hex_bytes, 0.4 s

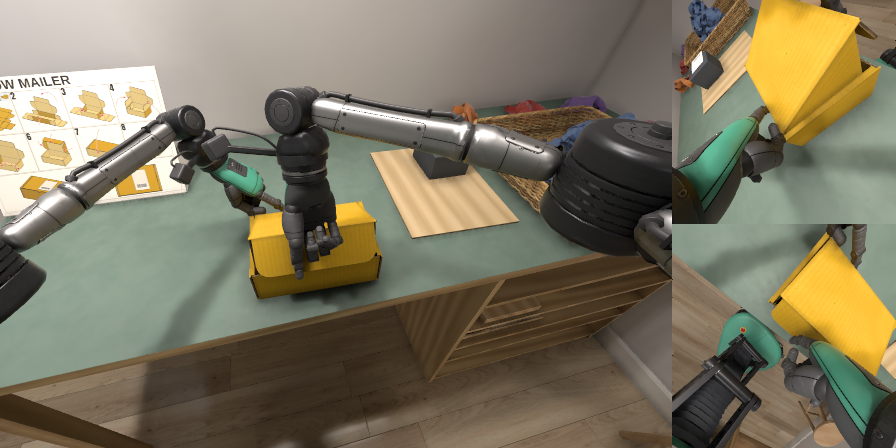R -36 358 241, 21 53 -82, -13 85 51, 0, tips 30 83 85, 28 130 110, 5 40 64, -10 38 58, -14 29 74. L -199 461 464, -21 98 -3, -97 -22 -13, 0, tips 30 -84 83, 24 -144 95, 5 -40 64, -10 -38 58, -13 -30 80. Base. Head 0 41. Camera 1338, 0 72 69, 100 0 0

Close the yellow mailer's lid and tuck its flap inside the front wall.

7F990A75D76D81F815FFF8008008007B280E7F28008008008008008008008008008067FD806800801804FFF80284582482682D841800800800800800800800800800800800800800800
